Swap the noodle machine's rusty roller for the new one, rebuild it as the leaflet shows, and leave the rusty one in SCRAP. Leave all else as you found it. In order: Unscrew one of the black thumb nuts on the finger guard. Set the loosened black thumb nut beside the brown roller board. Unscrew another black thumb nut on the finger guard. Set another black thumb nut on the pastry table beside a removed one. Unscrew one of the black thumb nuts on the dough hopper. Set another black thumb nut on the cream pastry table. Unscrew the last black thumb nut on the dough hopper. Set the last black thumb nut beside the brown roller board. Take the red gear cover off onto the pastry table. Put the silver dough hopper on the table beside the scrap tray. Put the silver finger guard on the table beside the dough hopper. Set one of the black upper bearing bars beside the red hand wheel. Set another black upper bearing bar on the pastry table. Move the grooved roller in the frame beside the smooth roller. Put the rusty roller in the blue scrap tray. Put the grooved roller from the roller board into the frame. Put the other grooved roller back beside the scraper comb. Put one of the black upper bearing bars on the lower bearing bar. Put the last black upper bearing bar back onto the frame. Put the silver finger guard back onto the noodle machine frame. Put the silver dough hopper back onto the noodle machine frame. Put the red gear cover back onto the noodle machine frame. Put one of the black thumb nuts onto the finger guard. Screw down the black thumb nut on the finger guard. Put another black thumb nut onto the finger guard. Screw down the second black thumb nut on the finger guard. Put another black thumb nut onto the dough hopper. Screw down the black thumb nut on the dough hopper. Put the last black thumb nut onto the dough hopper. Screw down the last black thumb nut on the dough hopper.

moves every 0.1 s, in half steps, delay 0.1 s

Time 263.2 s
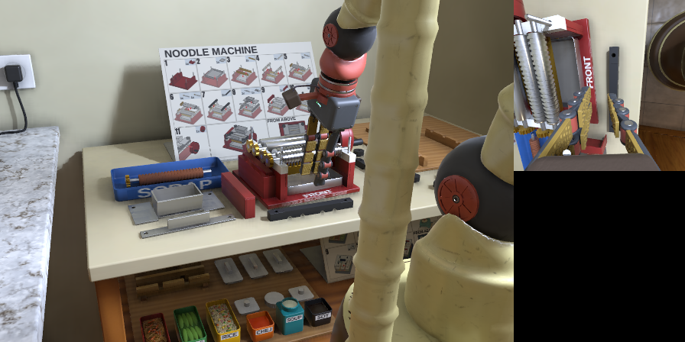C523 R526594461492597524533525409025e569457378

R499520490
hold
hold
hold
R502498499
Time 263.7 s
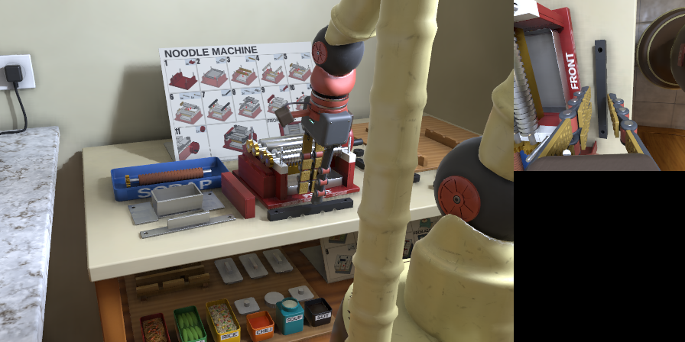C523 R525598459493597521533522408025e567457380

hold
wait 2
R502498499
hold
hold
R504498499
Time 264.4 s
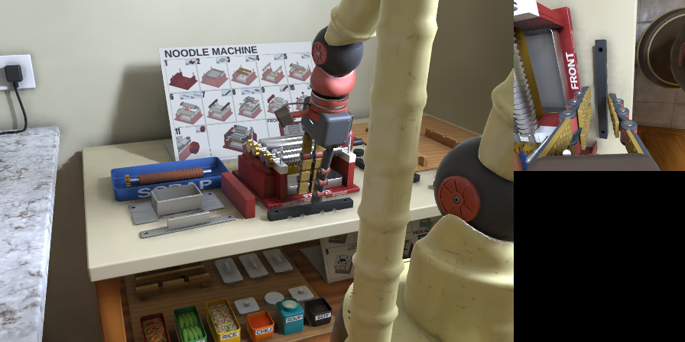C523 R525598459493597521533522408025e567457381

hold
R504504499
R502514499
R502524499500502500500
R500528500
R502520499
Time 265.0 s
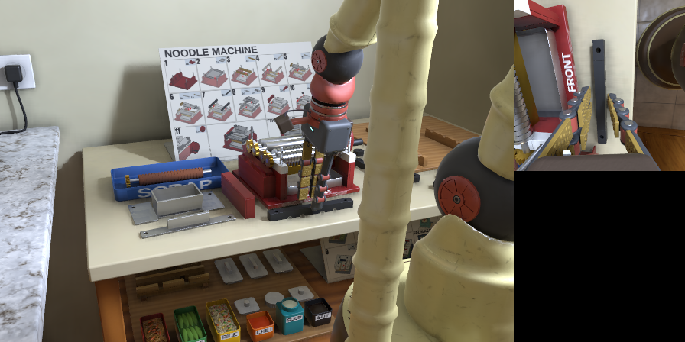C523 R525602459493598521532522408025e566457383

R504510499
hold
hold
hold
R500498500501500502485
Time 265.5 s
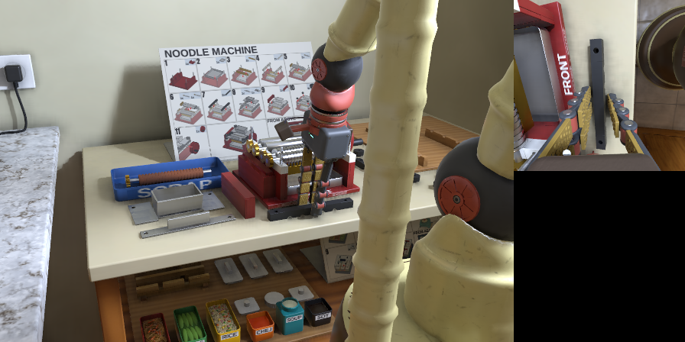C523 R525605459493597521532522408025e564458385

hold
hold
hold
hold
hold
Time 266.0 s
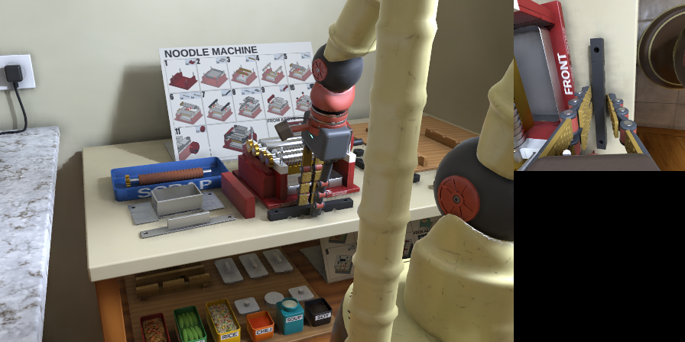C523 R525605459492597521532523408018e564458386

hold
hold
hold
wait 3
R502476499500498500500
R502454499500492500500
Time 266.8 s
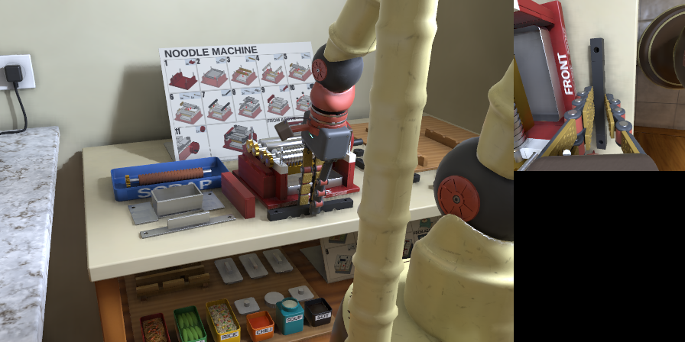C523 R525605459492597521532523408016e564458386

R500428500500478500500
R499418503500460500500
R495416506498448501500
R493424511498442501500
R490432514498440501500
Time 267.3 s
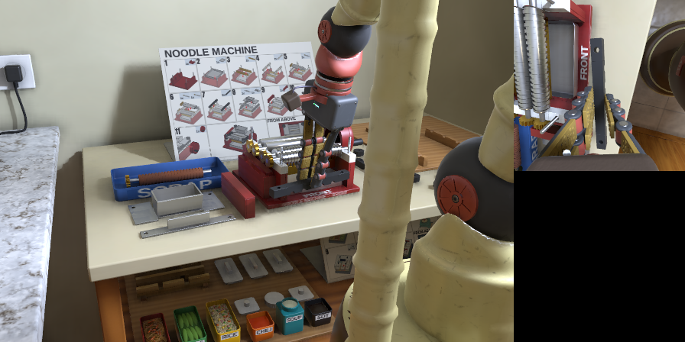C523 R525589460487597519553523418016e570456375

R487436519500440500500
R486438521500440500500
R483440526501440502500
R478446532499440503500
R474454537498440501500
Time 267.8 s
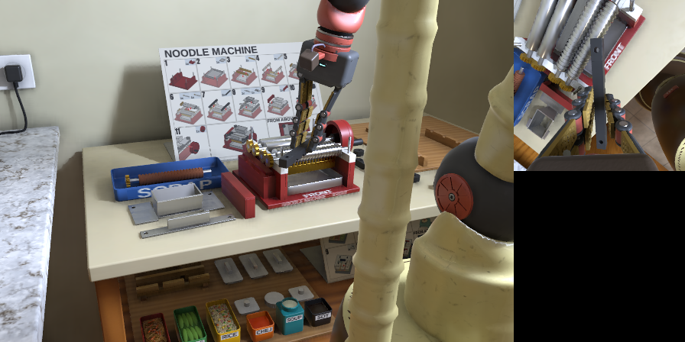C523 R521573465480597511587523455016e570454374

R469464543500440500500
R466474546501440502500
R465484550501440502500
R464494553501442502500
R461510556501444502500
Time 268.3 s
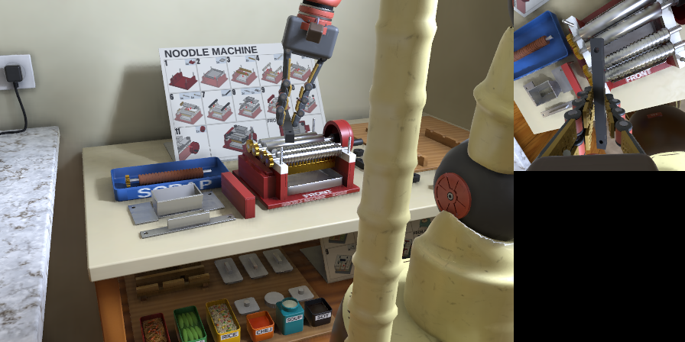C523 R513566476478597498597522505016e564454389

R461520556501450502500
R468528545503468501500
R480526529503484501500
R493516511
hold
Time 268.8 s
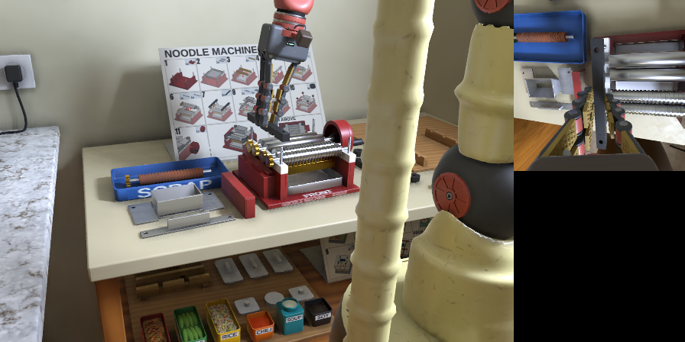C523 R504571488480597490590522538016e556458408

hold
hold
hold
R503498501
R503500501
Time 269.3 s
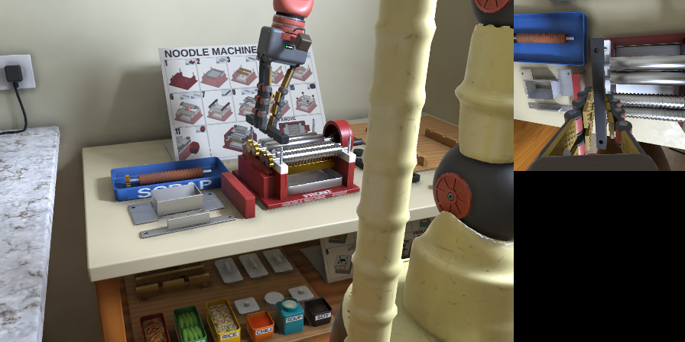C523 R504572489480597491590522538016e555459409

R504502501
R504504501
R502506499
R502508499
R502508499
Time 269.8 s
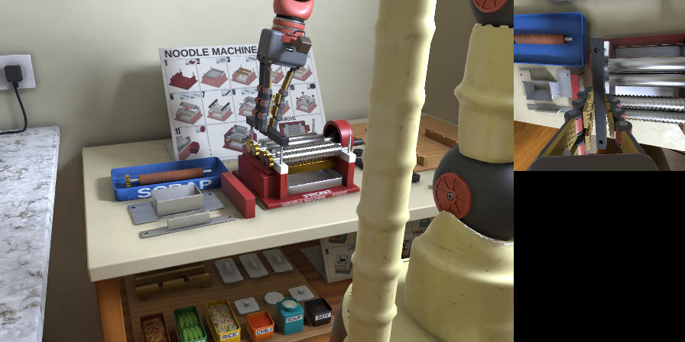C523 R504574489479597491590522538016e555459410

R504508499
R504508499
R502510499
R502508499
R501508497
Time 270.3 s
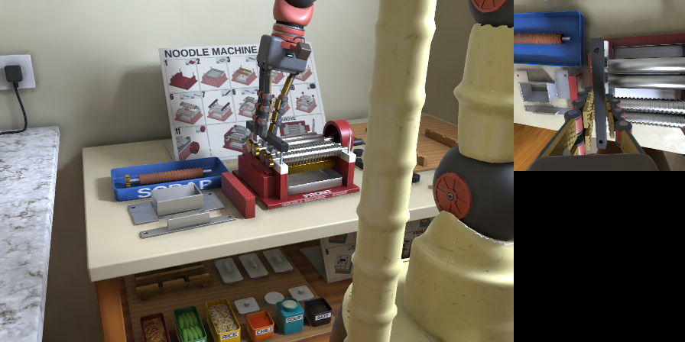C523 R504576489480597491590522538016e555460411

R502508499
R504508499
R504508499
R502506499
R501506497
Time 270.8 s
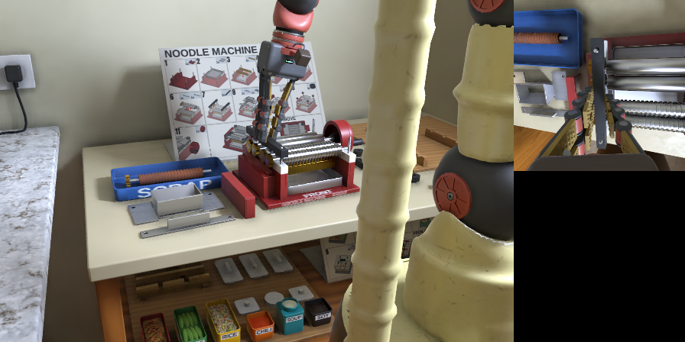C523 R504580489480597491590522538016e554460412

R502508499
R504508499
R504508499
R502508499
R501508497
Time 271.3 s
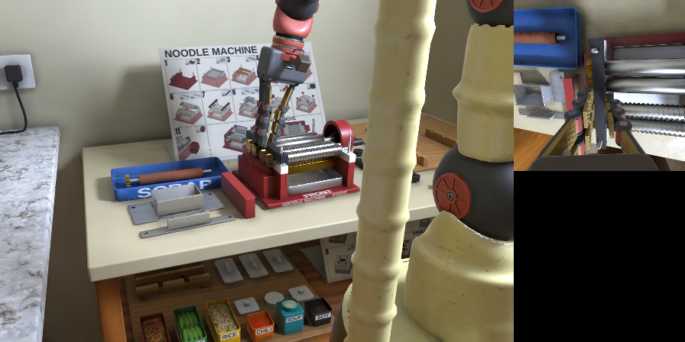C523 R504582489479597491590522538016e554461413

R501506497
hold
hold
R502496499
hold
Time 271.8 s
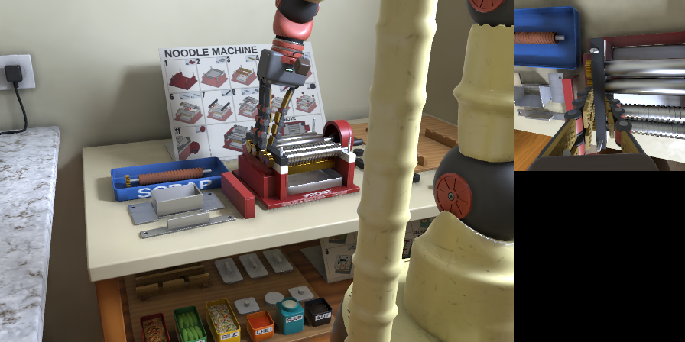C523 R504583489479597491590522538016e553461413

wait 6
R504496499500500500515
R504496499500500500509
hold
hold
hold
hold
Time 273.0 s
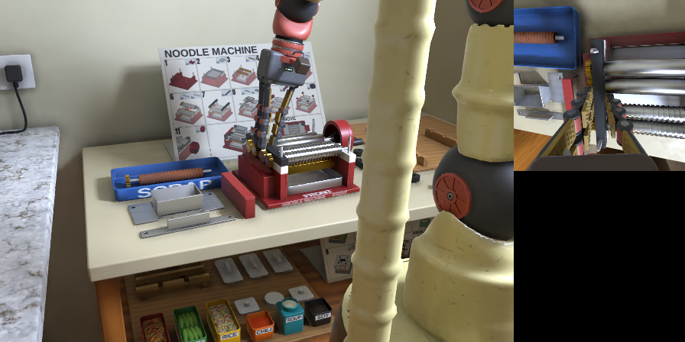C523 R504583489480597491590522538021e553461413

hold
R501498497
hold
hold
hold
R502482499
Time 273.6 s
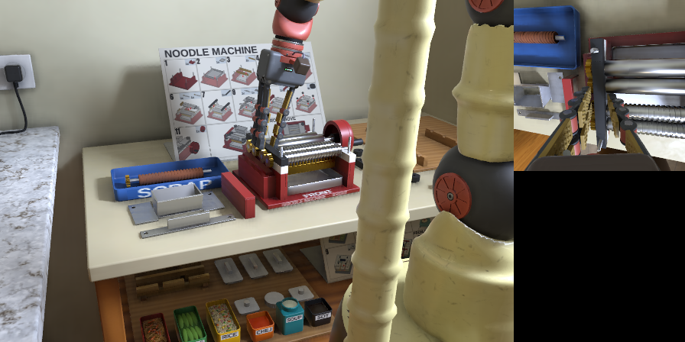C523 R504583489480597491590522538025e553461413

R506468500
R521456502
R543456504
R571458507
R595464510
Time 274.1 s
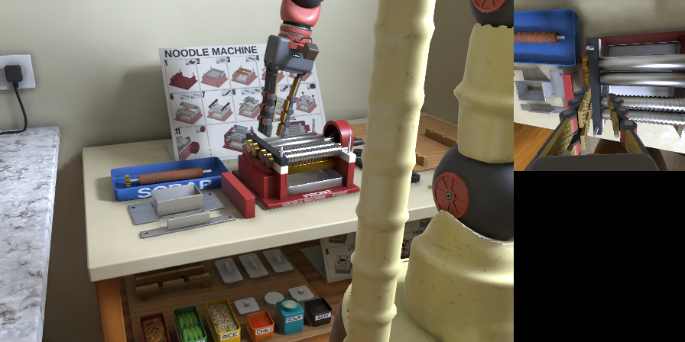C523 R509575490479597491590522538025e556459410

R609474513
R611482514500500500500
R611490514
R611498514
R612508511
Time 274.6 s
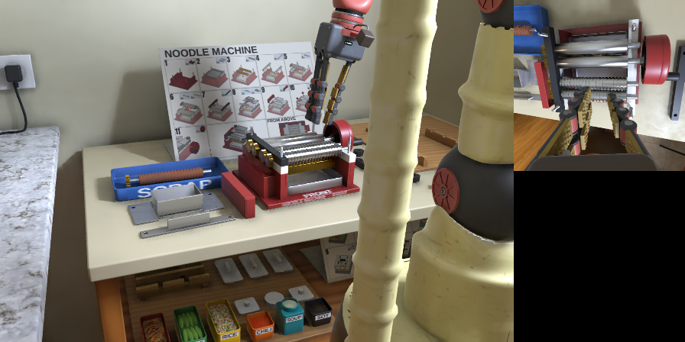C523 R535570493478597491589523538025e563457406

R610516512
R608526511
R604538512
R595554510
R583568510
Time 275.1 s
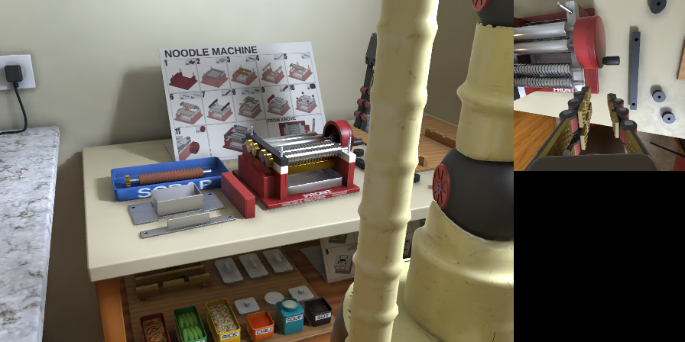C523 R562577496479597491589523538025e570459410

R562582506
R543586504
R523574501
R510554499502500499500
R501526497
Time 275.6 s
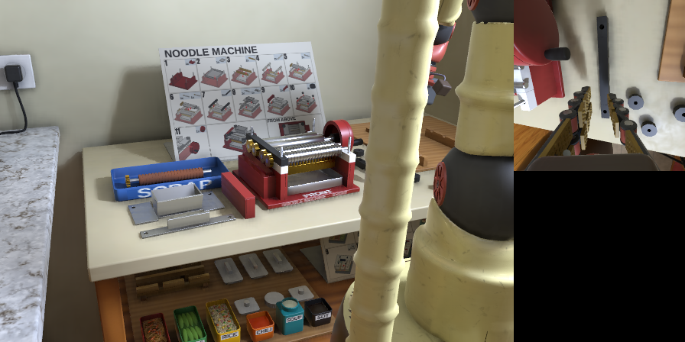C523 R574596498479597490589523538025e575465421

R499510496
hold
hold
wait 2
R497496497
hold
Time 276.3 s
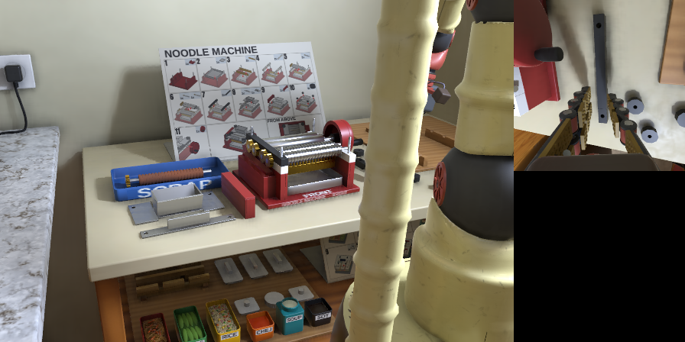C523 R574599497479597491589523538025e575466423

hold
hold
R499508498
R502520499
R501526497
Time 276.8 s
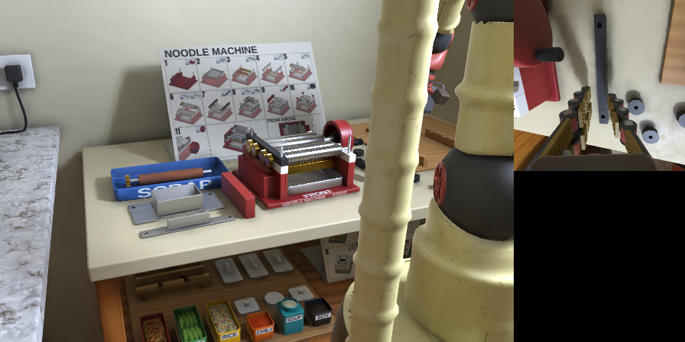C523 R574600497479597491589523538025e575466423

R502522499
R499514498
R499506496
hold
hold
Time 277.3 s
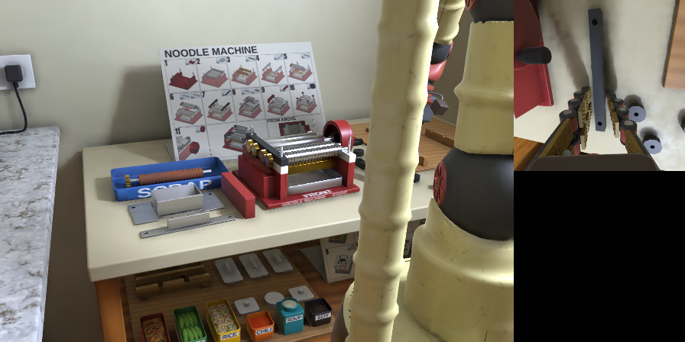C523 R574604497479597491589523538025e576468426

hold
R500496500499500498485
hold
hold
R499498496
hold
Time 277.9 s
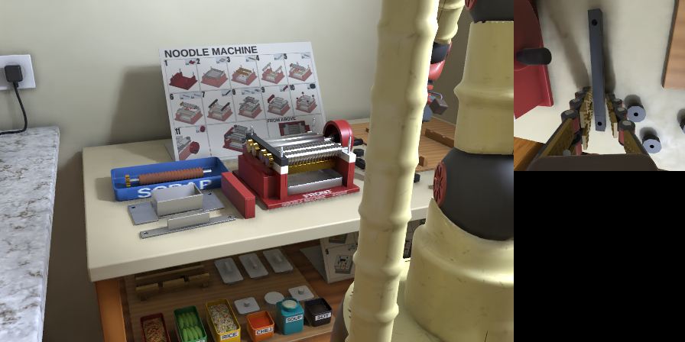C523 R574604498480597491590522538019e576468426

hold
hold
hold
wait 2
R499476498
R499450498
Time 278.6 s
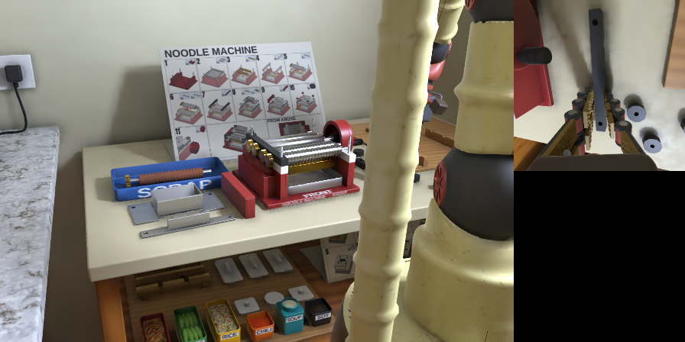C523 R574604497480597491590522538016e576468426

R499416498
R499396498
R500382500
R497380499
R485382498
